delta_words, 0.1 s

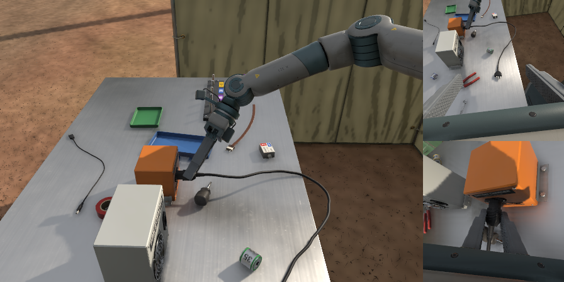R -68 576 694, -52 66 -54, 4 65 76, 28. L 68 265 83, 6 64 76, 100 -4 -4, 128. Camera 630, -1 56 83, 100 2 0

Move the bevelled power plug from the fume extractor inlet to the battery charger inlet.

R left 6 tipaway 0 close 28 L right 0 tipaway 0
